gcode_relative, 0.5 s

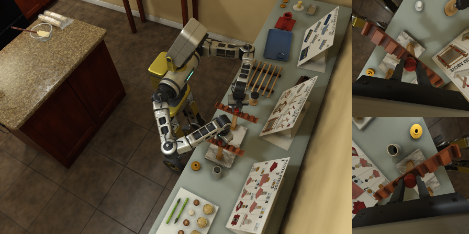R 419 -224 250, 0 0 -100, -94 34 0, 31. L 412 6 250, 0 0 -100, 89 45 0, 31. Base. Camera 633 -856 1572, -33 42 -84, 87 49 -10

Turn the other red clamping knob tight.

T1 G91 G1 X0.1 Y-0.3 Z0.0 A-0.1 B0.0 C-0.1 S40.6
T2 G91 G1 X0.8 Y-0.4 Z-0.1 A-0.3 B0.1 C-0.1 S45.5
